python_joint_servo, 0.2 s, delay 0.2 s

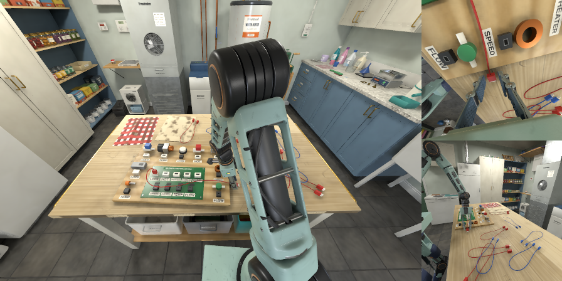R joints -32 31 -14 126 -17 31 123, 394 45 33, 0 -30 -95, 100 3 -1, 36. Torso joints 416. Base. Camera 3 140 678, 73 5 -68, 6 -100 0
arm.servo_j([-0.556, 0.538, -0.250, 2.191, -0.305, 0.549, 2.147])
arm.gripper.move(0.036)
torso.move(0.416)
base.move(0.000, 0.000, 0.000)

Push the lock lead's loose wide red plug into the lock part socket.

arm.servo_j([-0.555, 0.538, -0.249, 2.189, -0.304, 0.551, 2.146])
arm.gripper.move(0.000)
